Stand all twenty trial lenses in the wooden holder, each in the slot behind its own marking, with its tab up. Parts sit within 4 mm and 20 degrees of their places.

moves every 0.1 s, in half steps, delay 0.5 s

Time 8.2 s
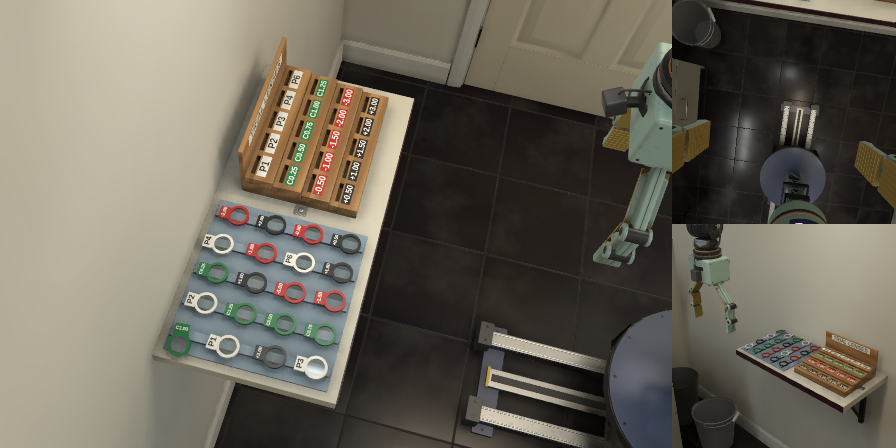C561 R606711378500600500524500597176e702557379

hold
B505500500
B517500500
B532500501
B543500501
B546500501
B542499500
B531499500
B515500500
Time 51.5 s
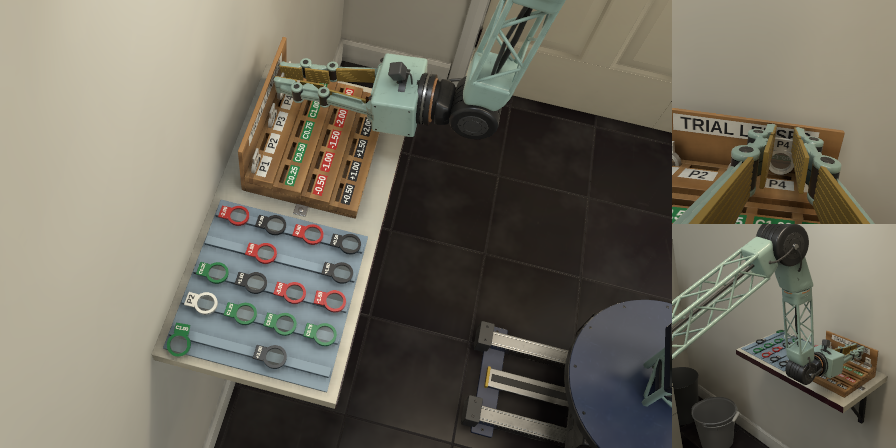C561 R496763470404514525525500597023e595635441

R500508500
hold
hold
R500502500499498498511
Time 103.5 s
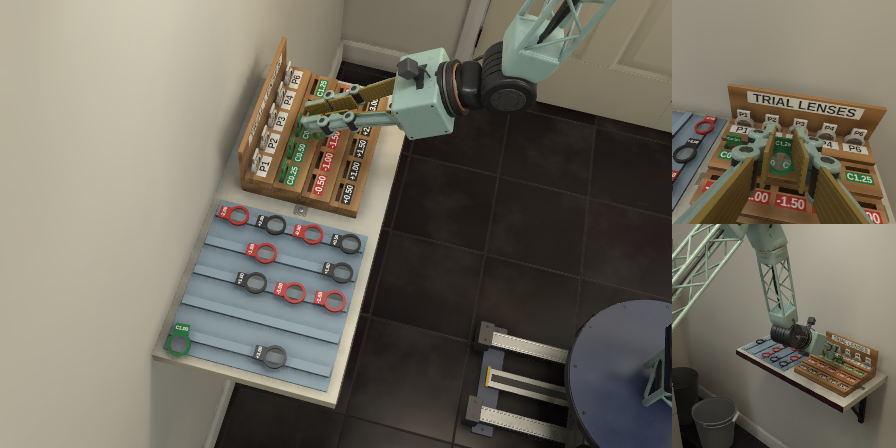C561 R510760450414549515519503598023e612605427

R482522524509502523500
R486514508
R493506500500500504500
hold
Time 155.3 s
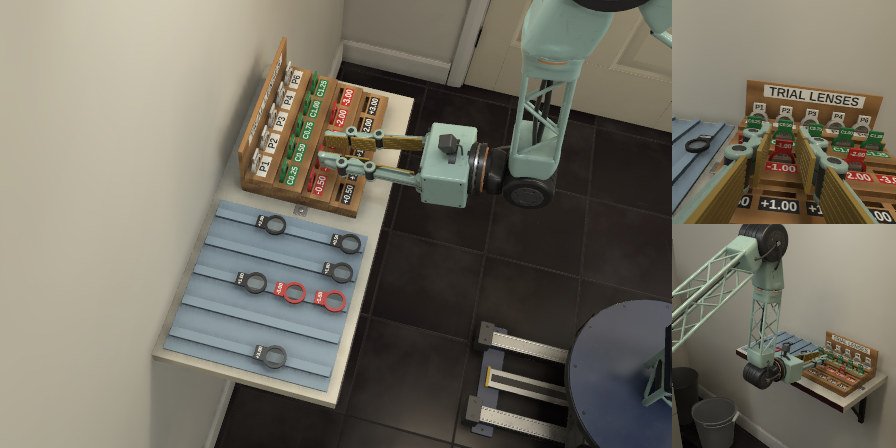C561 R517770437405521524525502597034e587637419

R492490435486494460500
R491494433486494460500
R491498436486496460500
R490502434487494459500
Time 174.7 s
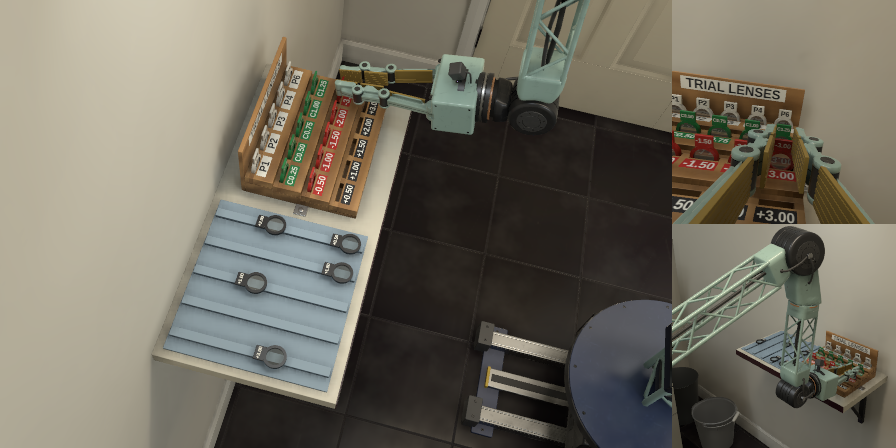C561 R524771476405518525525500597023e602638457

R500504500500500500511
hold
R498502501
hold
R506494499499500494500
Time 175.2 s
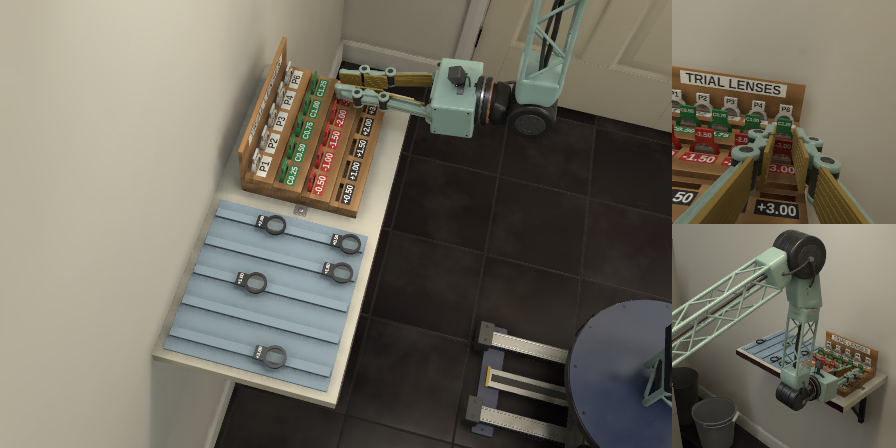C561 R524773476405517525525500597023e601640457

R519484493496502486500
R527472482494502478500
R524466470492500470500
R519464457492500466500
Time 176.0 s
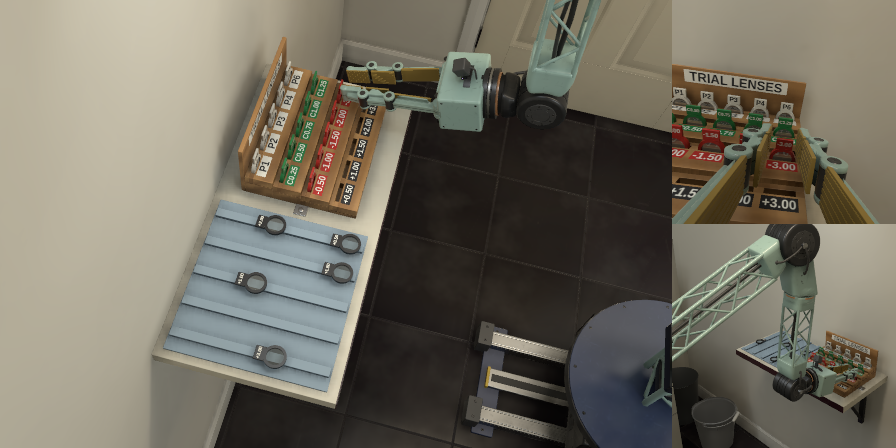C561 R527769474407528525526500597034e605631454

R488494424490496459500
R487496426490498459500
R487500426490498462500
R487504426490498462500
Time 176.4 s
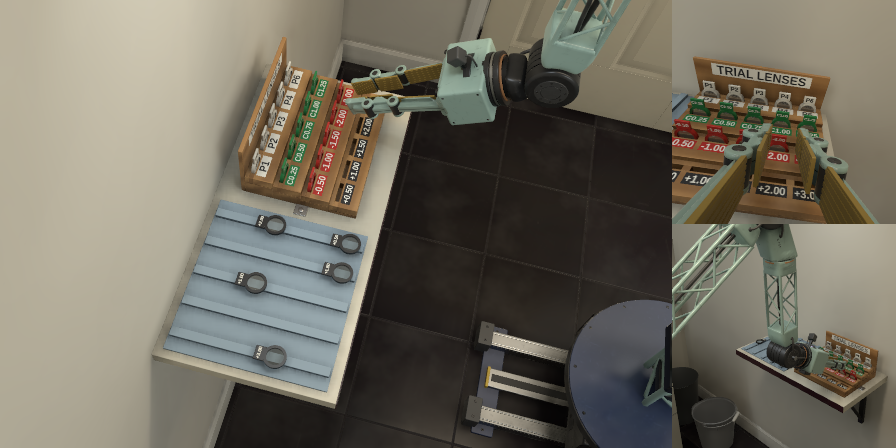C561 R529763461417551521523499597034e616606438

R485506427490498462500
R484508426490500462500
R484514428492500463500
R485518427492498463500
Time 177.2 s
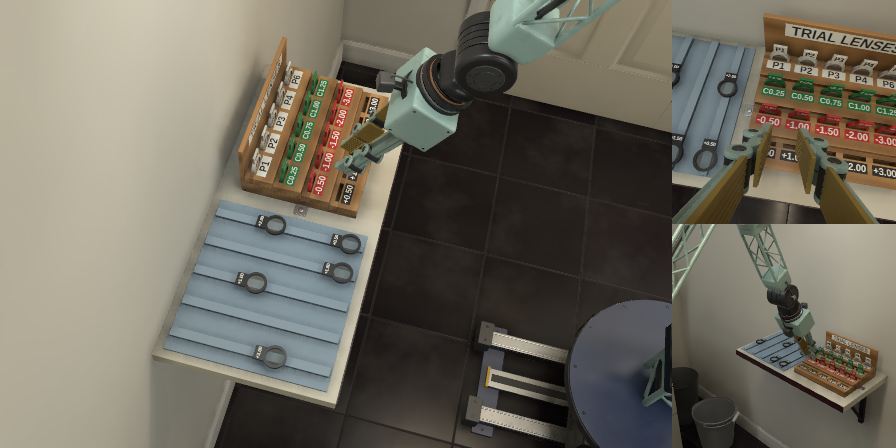C561 R523763429456589509521500598034e624589409

R482534446489502465500
R483536459491504468500
R488534475492504475500
R492526486494502482500
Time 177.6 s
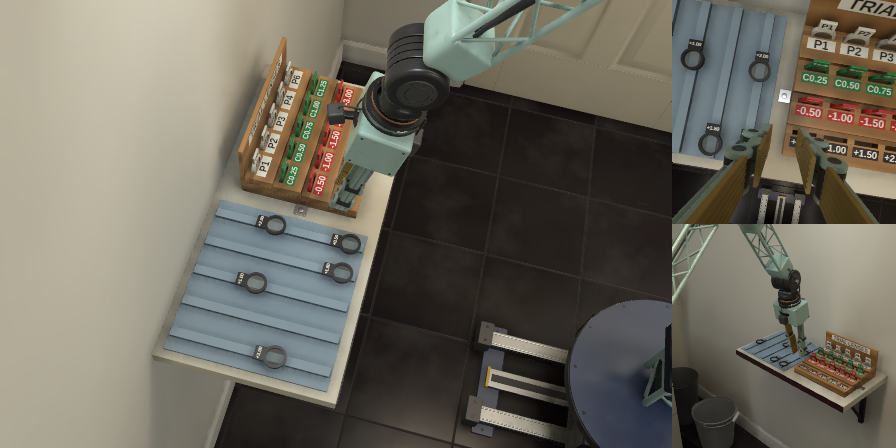C561 R520767413482598504522500598034e615595401

R497516499496502493500
R498506501
R501500502498500501500
hold
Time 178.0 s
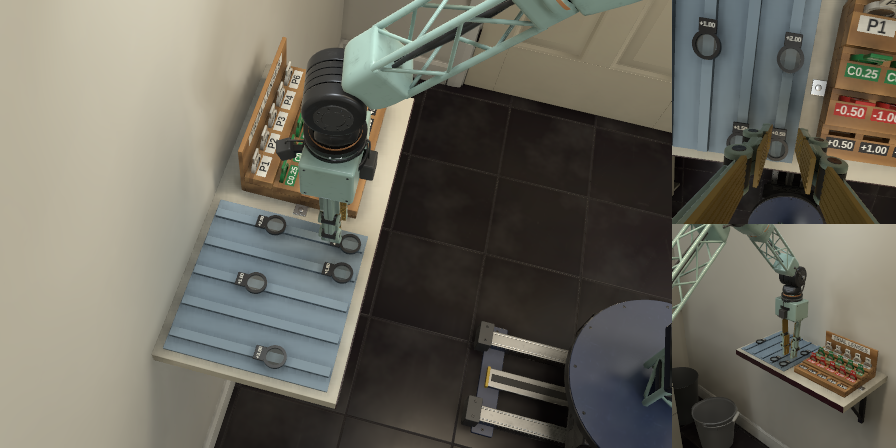C561 R516774402508600499523499597034e601611396

hold
R501512502
R502524503
R501528502
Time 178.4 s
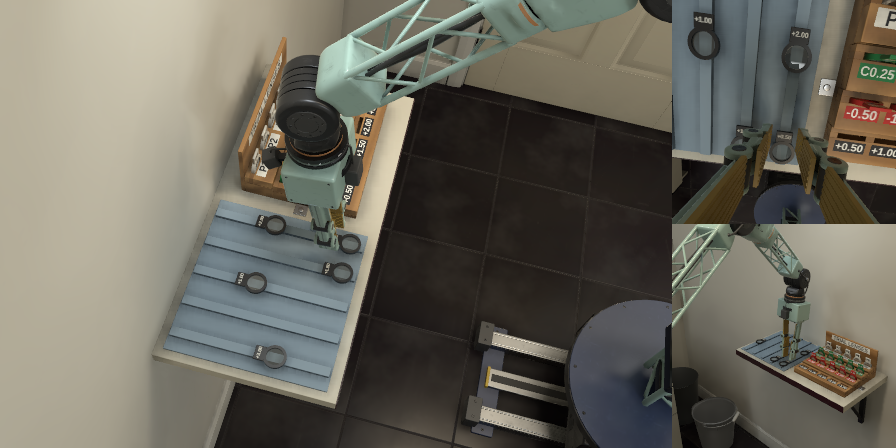C561 R515777401514599497525500597034e595619396

R500520500
R500512500
R500508500
R500504500500502500500
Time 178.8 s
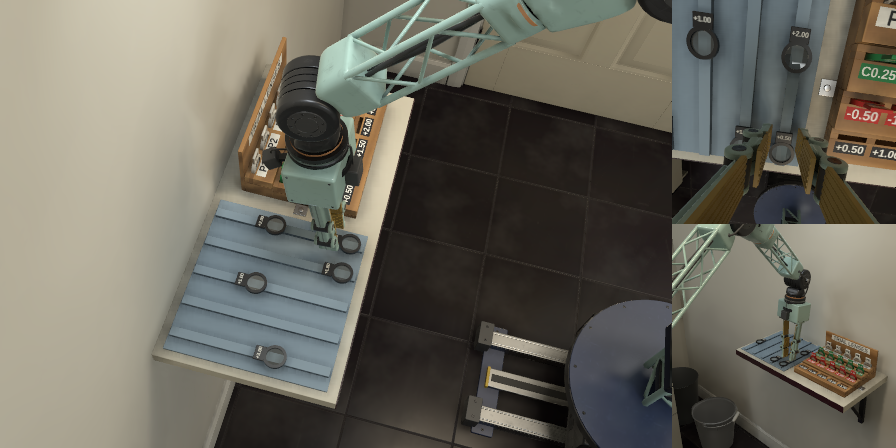C561 R515778401514599497524500597034e595619397

hold
R500500500500500500479
hold
hold
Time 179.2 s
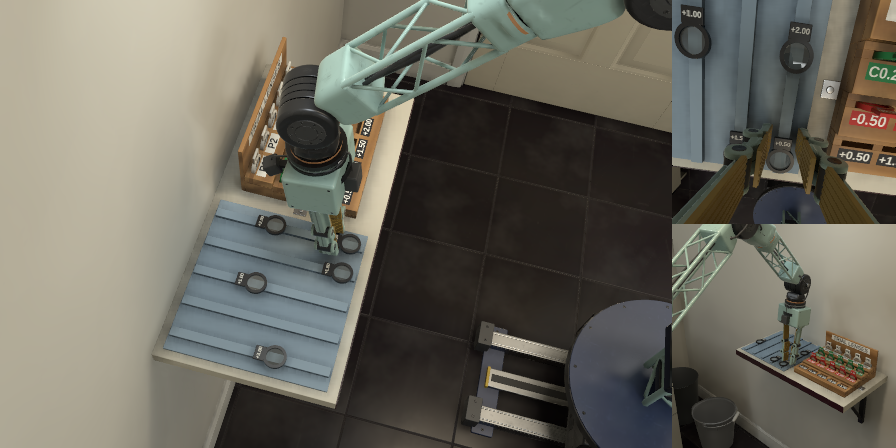C561 R515782401514599497524500597034e593622397

hold
hold
hold
hold
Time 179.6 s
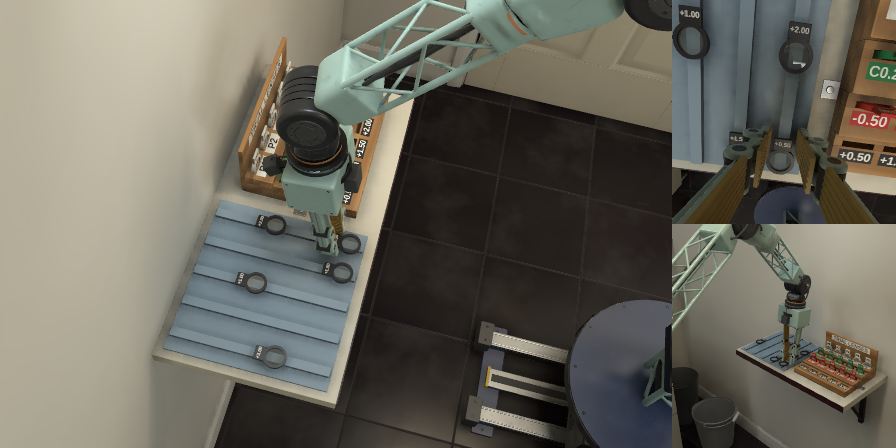C561 R515783401514599497525500597029e593622397

hold
R503492501502500511500
R505484501500500521500
R508476502502500531500
R509474504504502535500
R512468505505502536500
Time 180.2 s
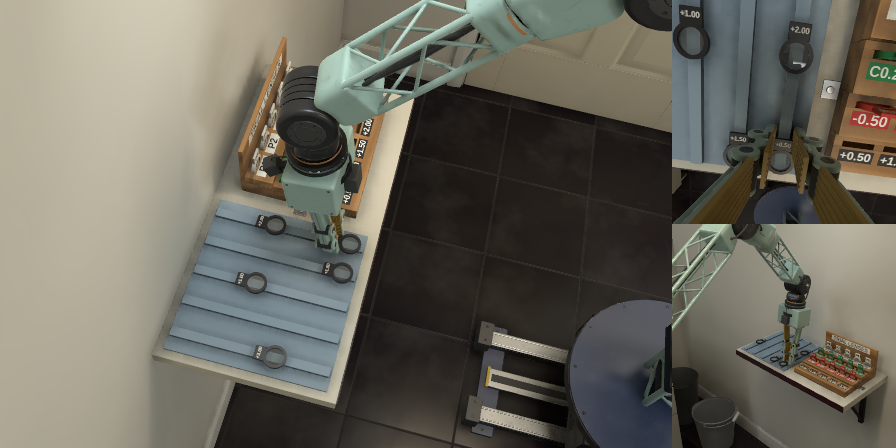C561 R515783401514599497525500597023e593622397

R511468507505502536500
R512472512505502536500
R513474514505502536500
R514474515507502535500
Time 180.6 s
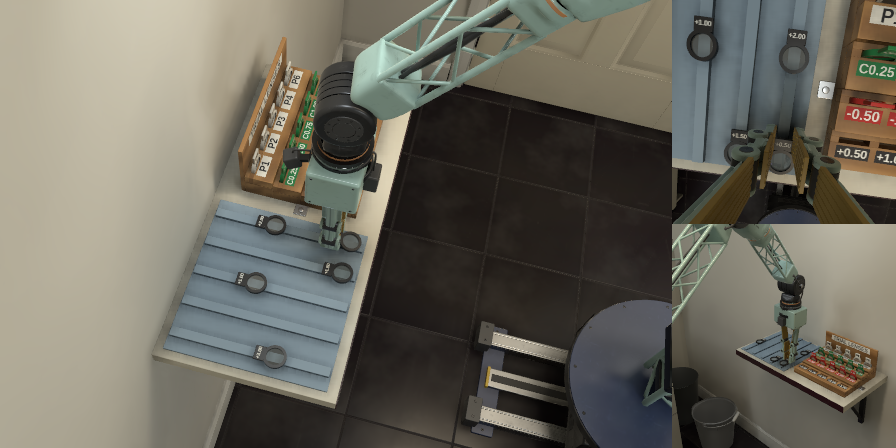C561 R516780402497600498525503597023e600612397

R513476518507502535500
R512480521508502534500
R512484525509502536500
R511486523509502536500
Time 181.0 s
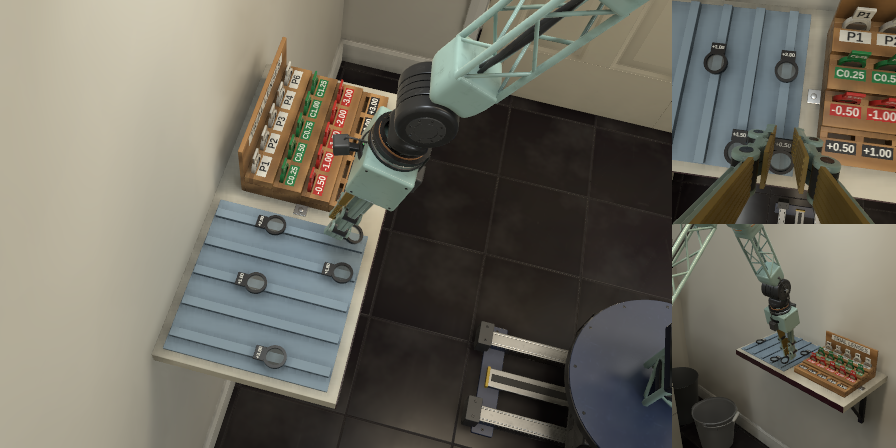C561 R519773404468595502525507597023e612598396

R511488526511504535500
R509490527512504537500
R507494528514504536500
R506496531514504536500
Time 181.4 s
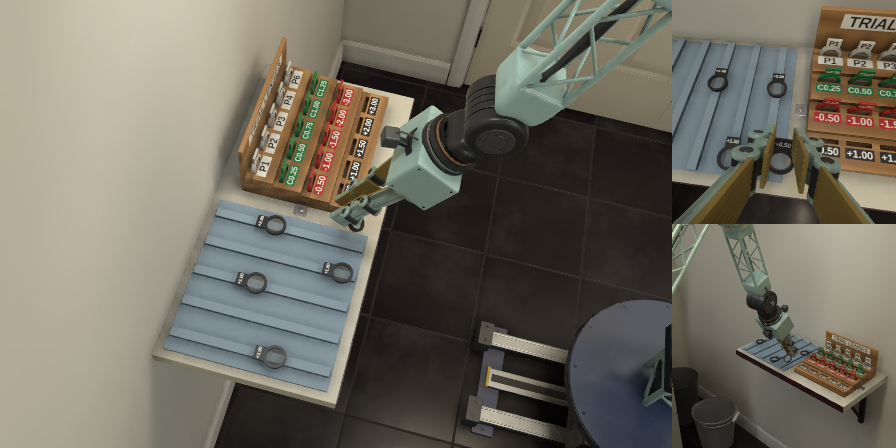C561 R522768408444583507524508597023e619591397

R504500530515504538500
R499506531515504538500
R495512531515504538500
R490516527516504539500
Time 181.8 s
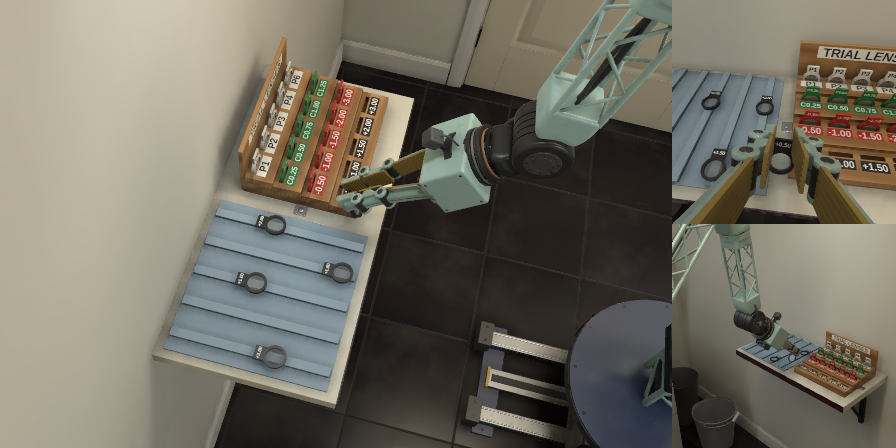C561 R525765413425564513524508597023e616595398

R488518519516504539500
R490520511515502533500
R491516505511502526500
R495512503506502515500
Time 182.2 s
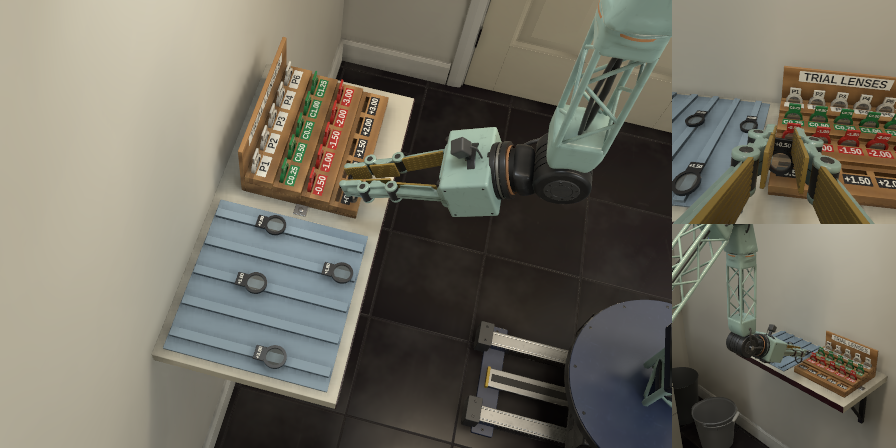C561 R526765419412542520524504597023e603608402

hold
R498504501501500502500
hold
hold
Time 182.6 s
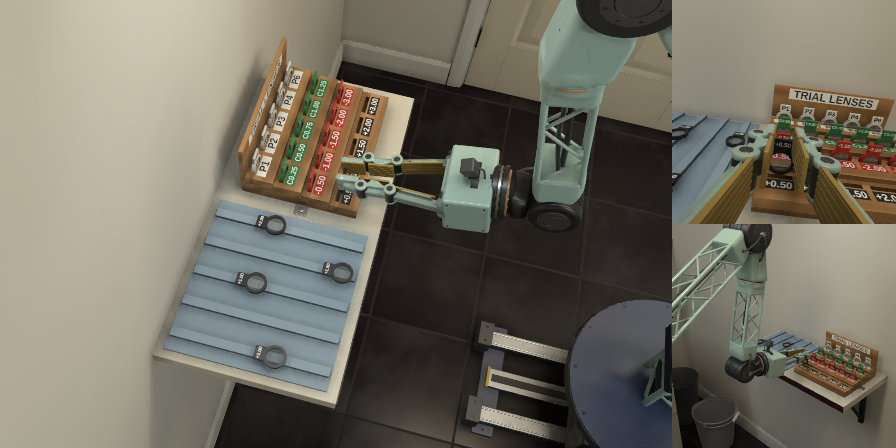C561 R524768423405519524525501597023e587633404

hold
hold
R500506500
R498514501
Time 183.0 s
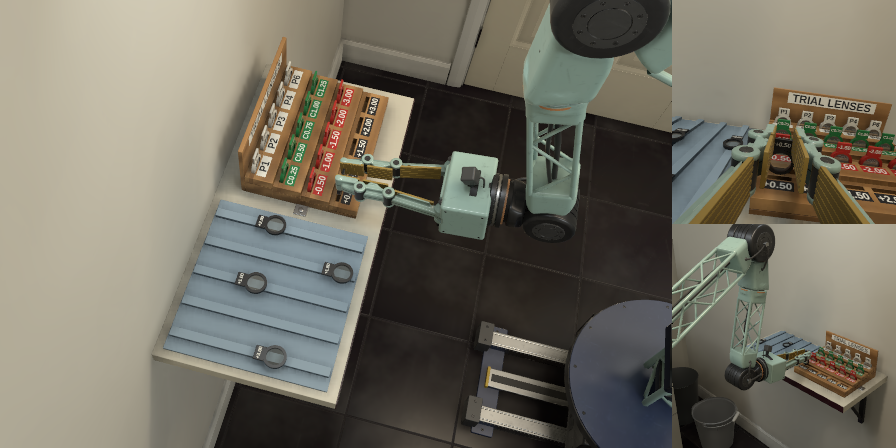C561 R523769423404514525525500597023e583641404

R498518501
R500520500
R500520500
R500520500
R500514500
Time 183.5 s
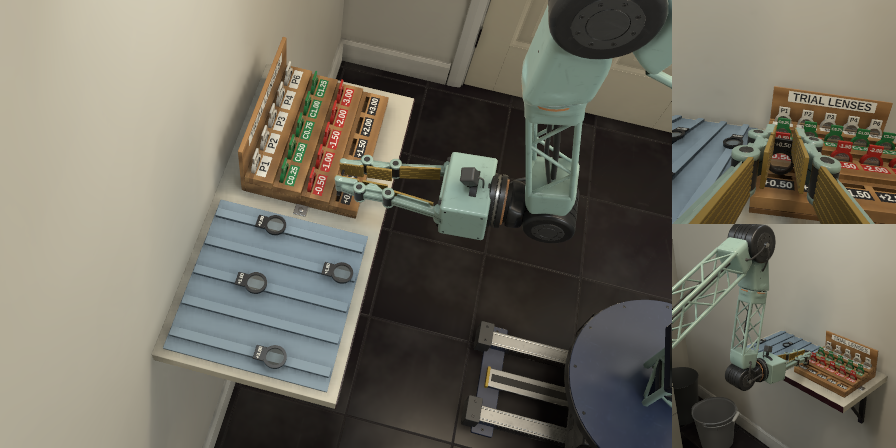C561 R523770423404514525525500597023e583642405

R500508500
R500504500
hold
hold
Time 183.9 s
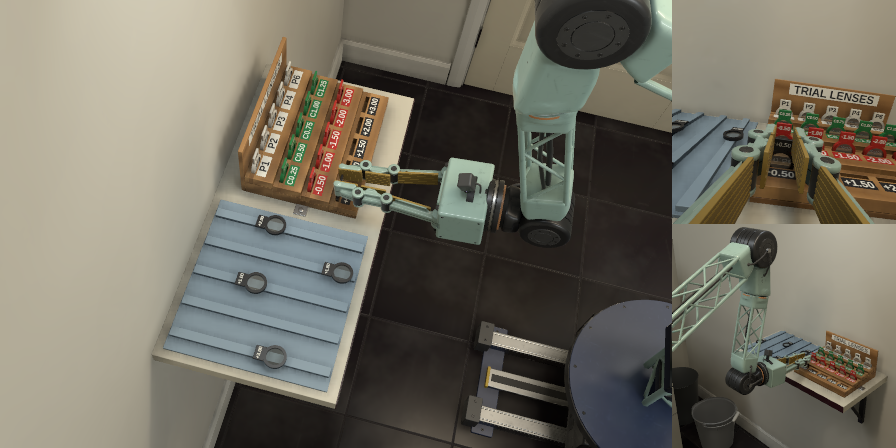C561 R523774423404514525525500597023e580646405

R500502500499500498511
hold
hold
R500500500
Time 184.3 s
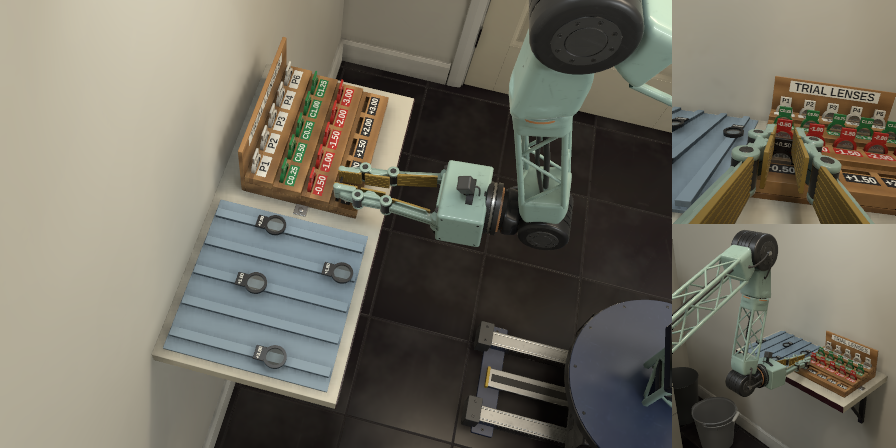C561 R523775423404513525525500597023e579649405

R504496500499500494500
R514488496495500487500
R519478493491500480500
R516472491489500474500
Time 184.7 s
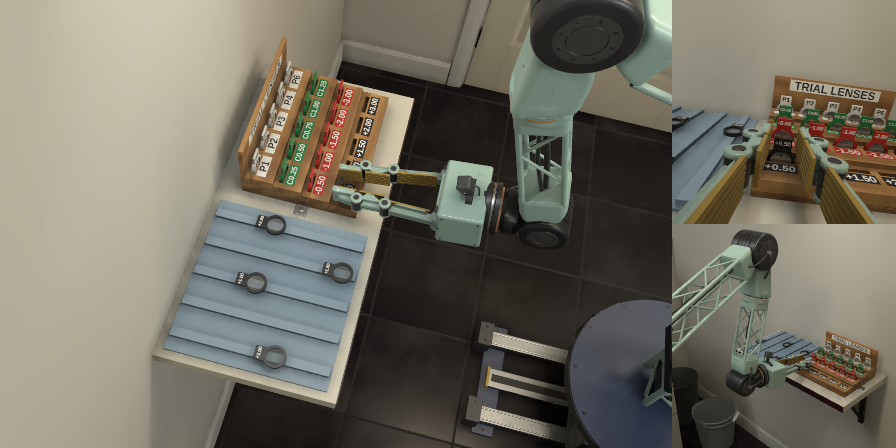C561 R523776423404514525525500597034e580648405

R513466490487500470500
R497468488486500469500
R479470487485500467500
R463474484484498465500
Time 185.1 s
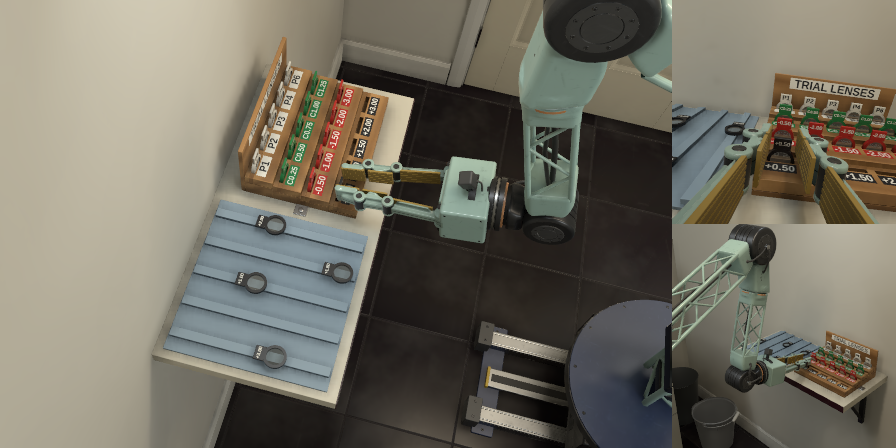C561 R525774422405520524525501597034e582643405

R461480485484498465500
R455488487484498465500
R452494486486498464500
R452496489485496462500
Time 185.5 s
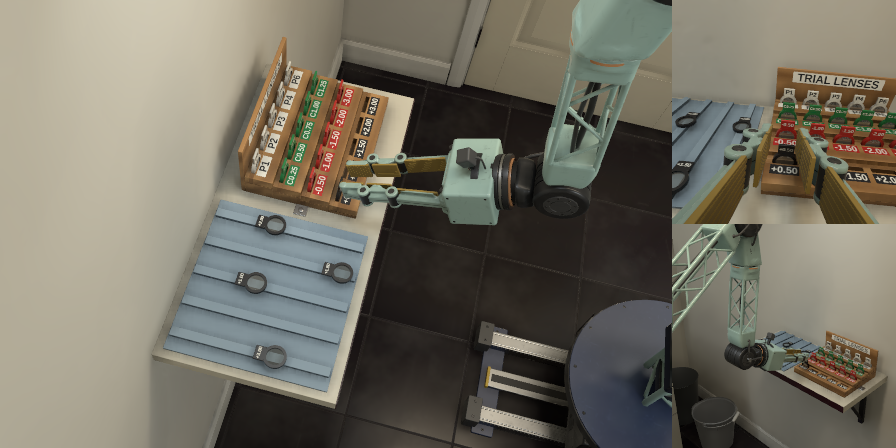C561 R525768420411540522526505597034e596619402

R452500486485496462500
R452504489488498463500
R451510487491498464500
R449514488491496464500
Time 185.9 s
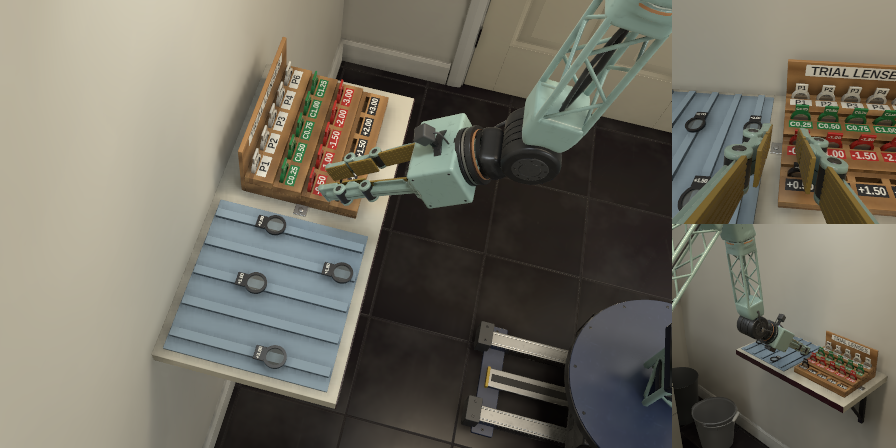C561 R516764417423561516527509596034e611600400

R449516488491496464500
R449518484492498463500
R450524483494498462500
R450530490495498464500
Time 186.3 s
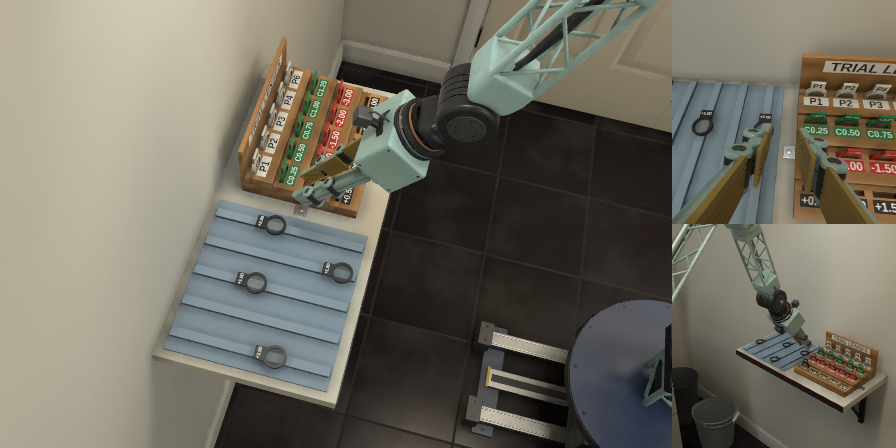C561 R505764414442581509528510596034e616595400

R457532493495498464500
R464532493496500465500
R475530496497500471500
R486526499499500478500
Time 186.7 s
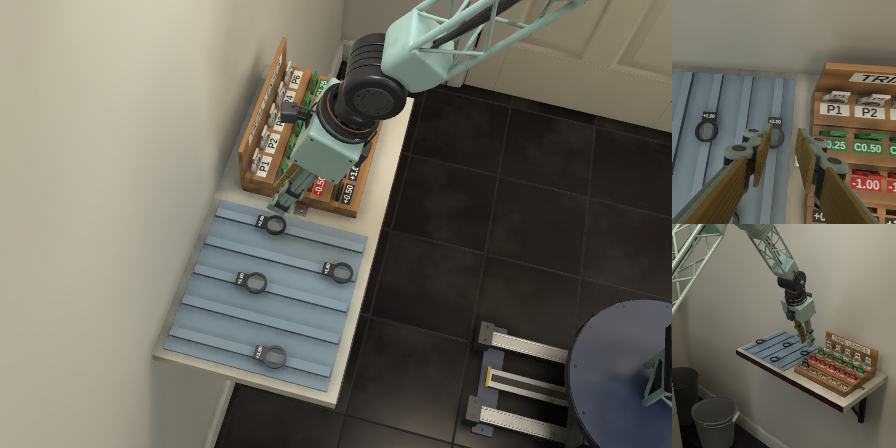C561 R494768411468595502529507596034e607604400

R493516500499500487500
R497508499
R502504499498500501500
hold
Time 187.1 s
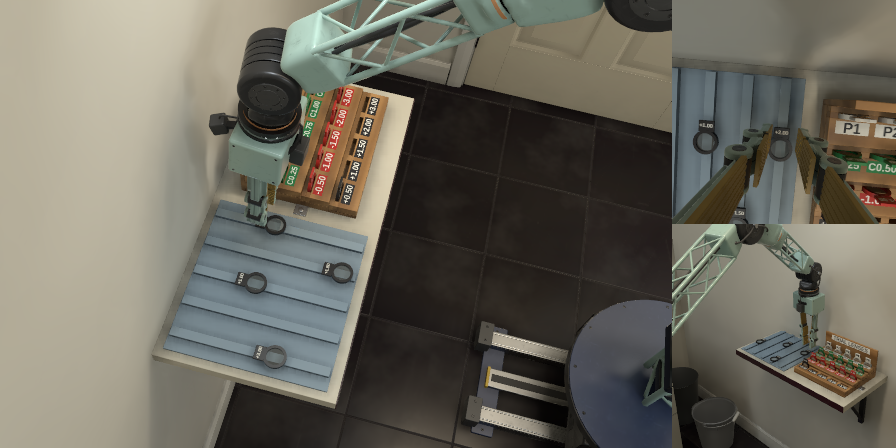C561 R484774410496600499529502596034e591626400

hold
hold
R498510501500496500500
R497522499500494500500
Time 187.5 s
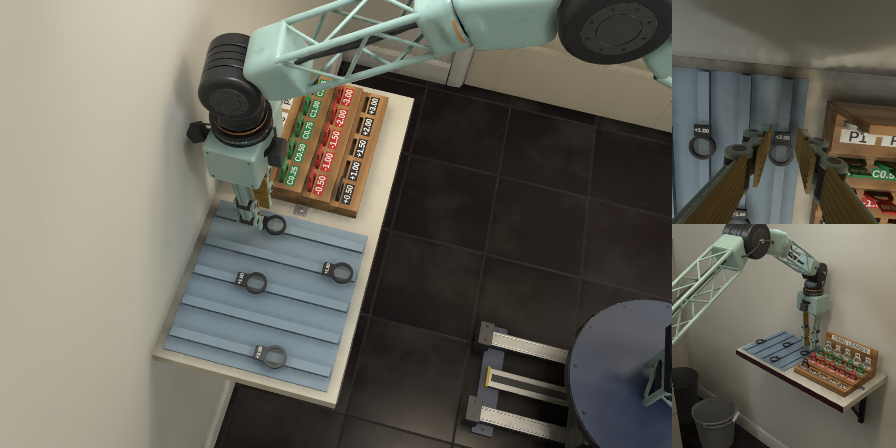C561 R483777410505600499529500596034e583639400

R497528499500496500500
R500522500500496500500
R500514500
R500508500500498500500
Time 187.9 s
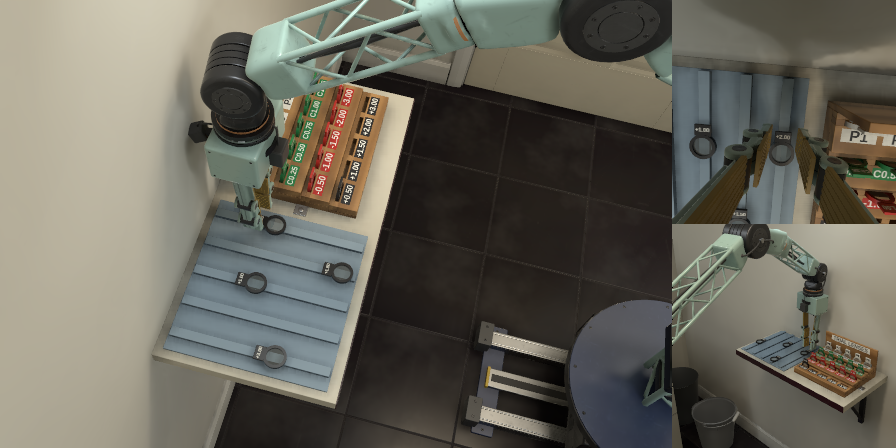C561 R483777410505600498529500596034e584638401

hold
hold
R500500500501500502479
hold
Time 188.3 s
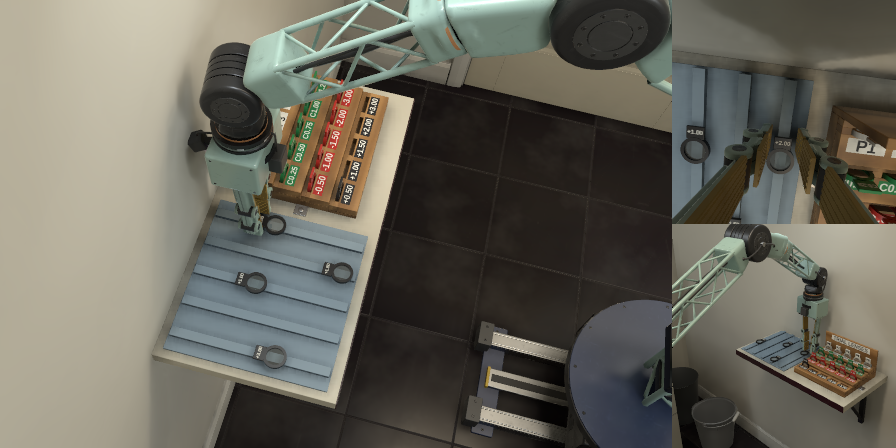C561 R483782410505600498525500597034e582642401

R502500499500500500500
hold
hold
hold
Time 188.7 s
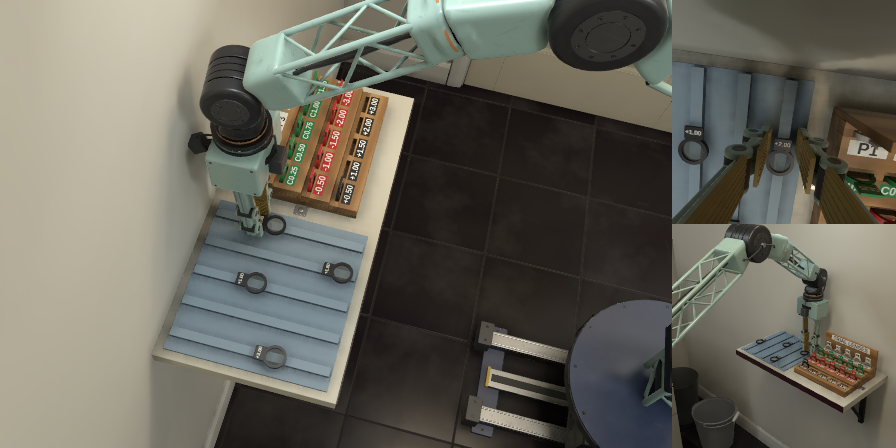C561 R483783410505600498525500597034e582642401

hold
hold
R508486498502498508500
R518470499504496519500
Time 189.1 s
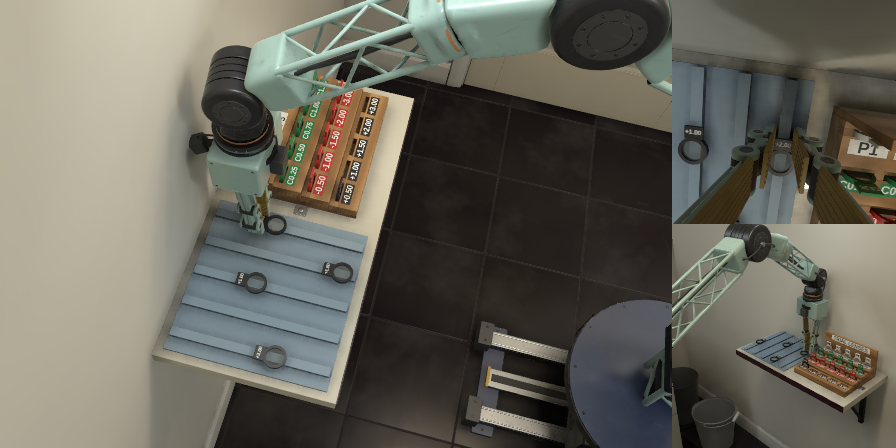C561 R483783410505600499525500597023e582642401

R530454499506494526500
R536450502506494531500
R542450508506494531500
R549446516506494534500
R554452524506494534500
R557456534506496534500
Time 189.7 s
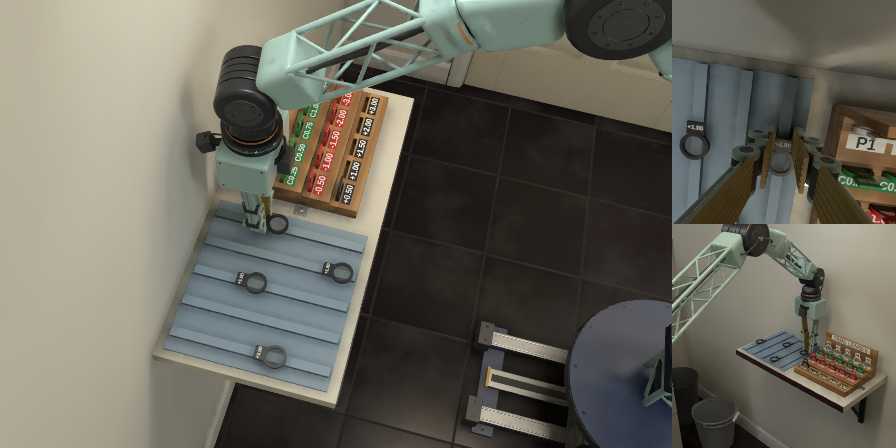C561 R485780409498600500523500597022e586634400

R555466539507498533500
R556472544507498533500
R553480548506498534500
R553486555507500535500
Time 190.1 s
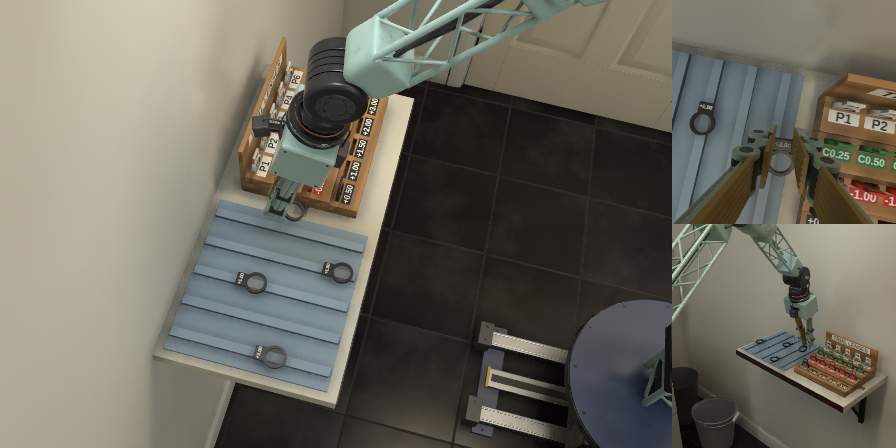C561 R493769411472596504518501598022e603608399

R552492553507502535500
R548496555508502534500
R543502558508502534500
R540508557507504535500
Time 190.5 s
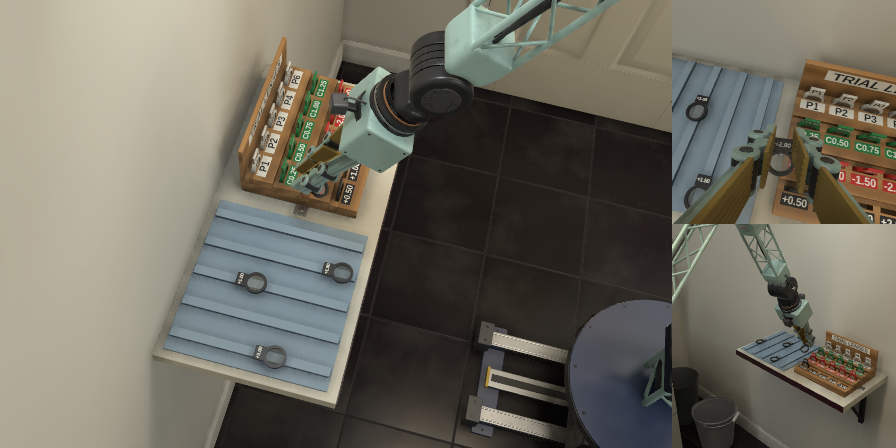C561 R506761419447585507515501599022e618593403

R539512558507506535500
R540516560508506537500
R535518560508506537500
R531522561508508537500
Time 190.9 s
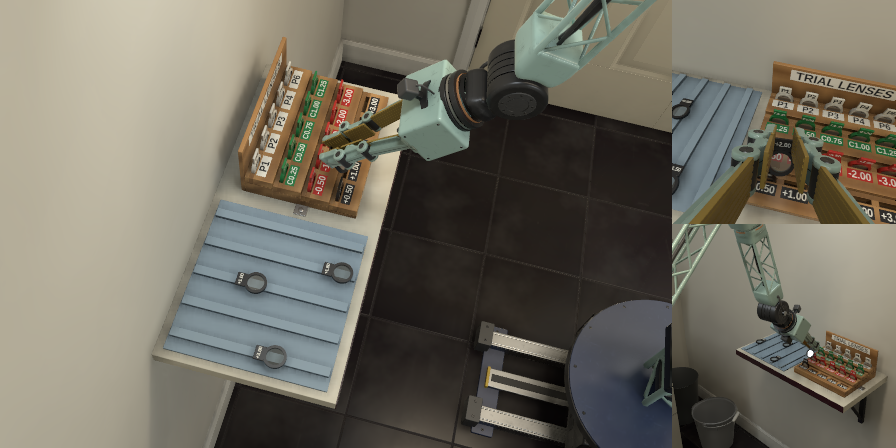C561 R518758431427567511515500599022e621591412

R524526558508508537500
R516528551508506537500
R510530545509506536500
R503528533507504533500
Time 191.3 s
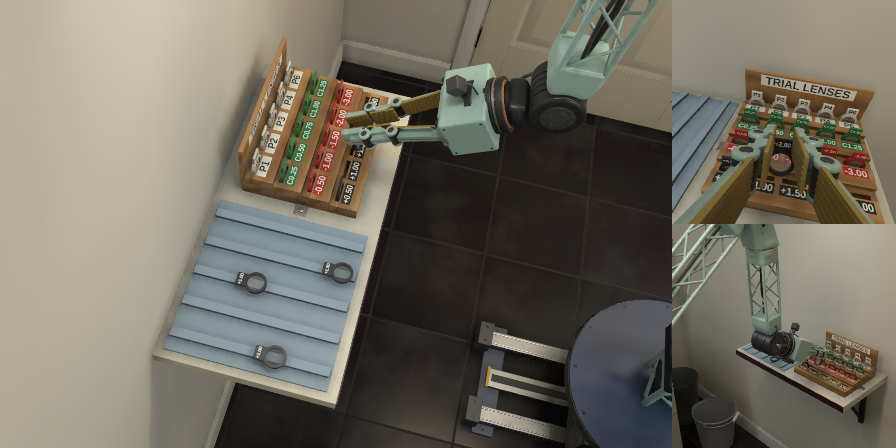C561 R527760443413547516518500598022e613603425

R494530522506504526500
R491520512506502518500
hold
hold
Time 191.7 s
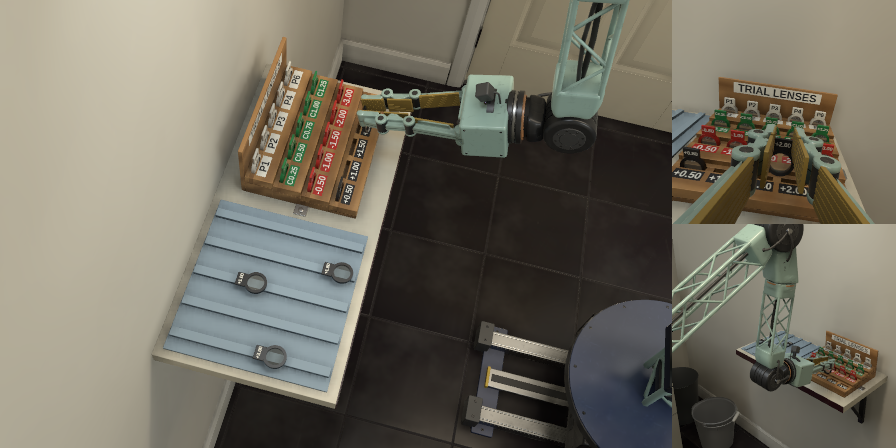C561 R533764455405524522523500597022e601627442

hold
hold
hold
R500502500
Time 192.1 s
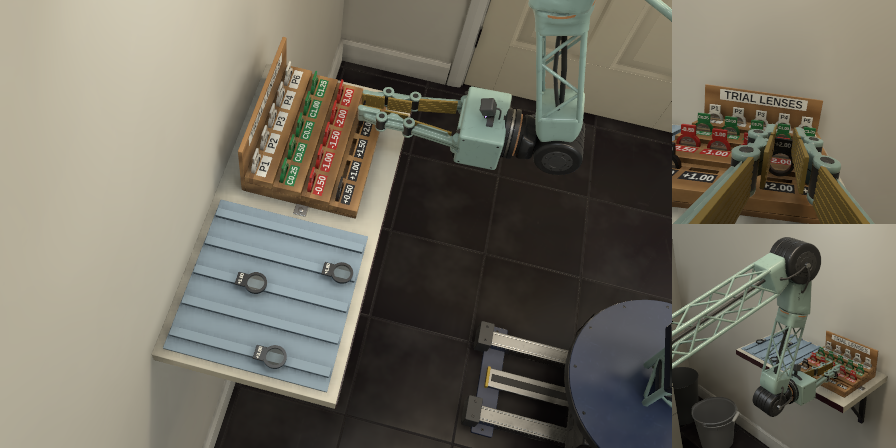C561 R533769460403505525525500597022e593649450

hold
R498502501
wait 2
R502506499
R502514499
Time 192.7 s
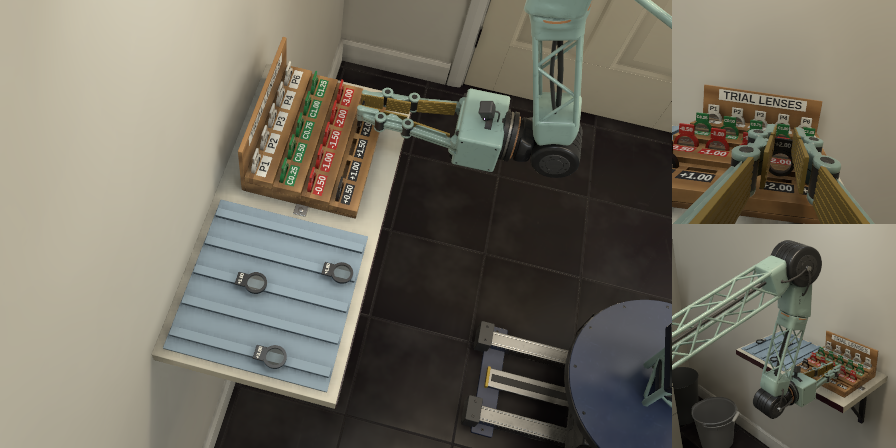C561 R533769460403504525525500597022e592650450

R500518500499500498500
R497518499498500497500
R500520500498500492500
R500520500498500489500
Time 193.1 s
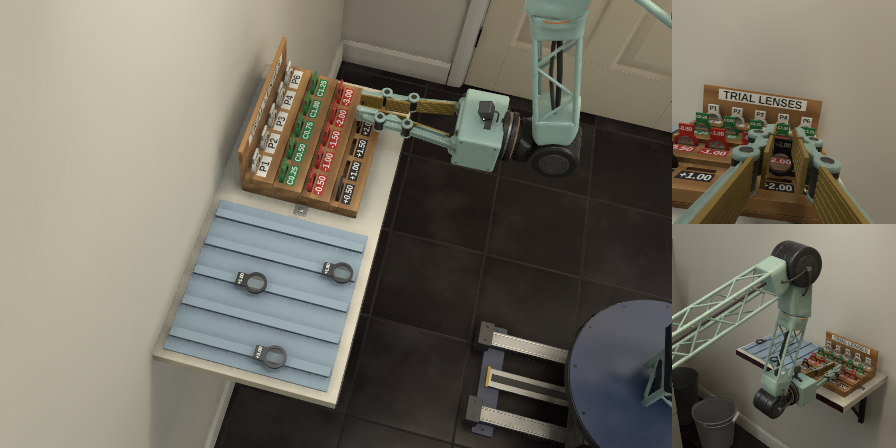C561 R533769461403504525525500597022e592650450

R500512500
R500506500
hold
hold
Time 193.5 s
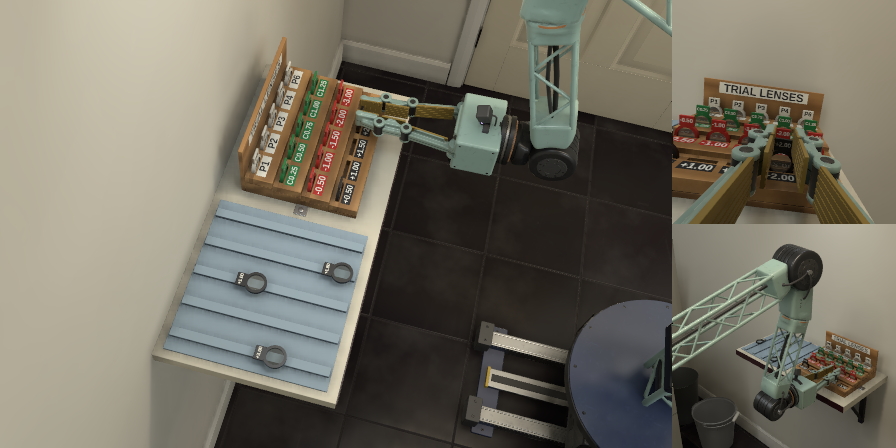C561 R533773460403506525525500597022e591653451

R500506500499500498511
hold
R500504500
hold
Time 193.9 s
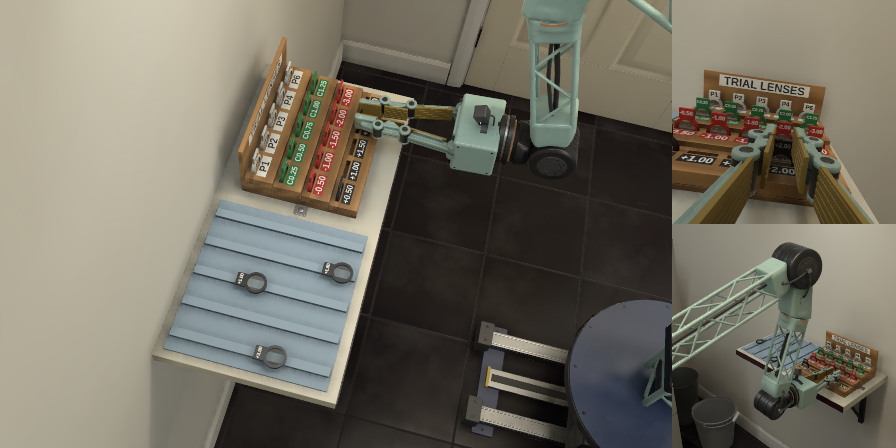C561 R533775461404509525525500597022e591652450

R508494498499502494500
R519482493495502484500
R530470487491500477500
R531466482489500474500
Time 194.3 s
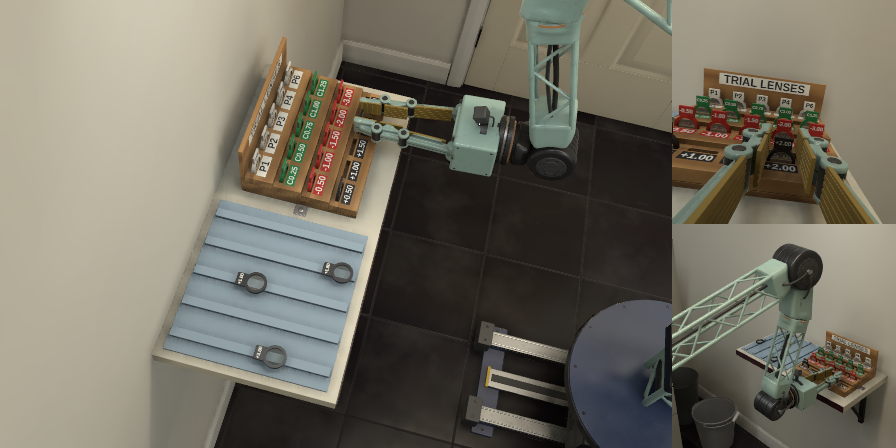C561 R533776461404509525525500597034e591653451

R530464476490500471500
R521466465492500470500
R511468455491498468500
R500472444489496469500
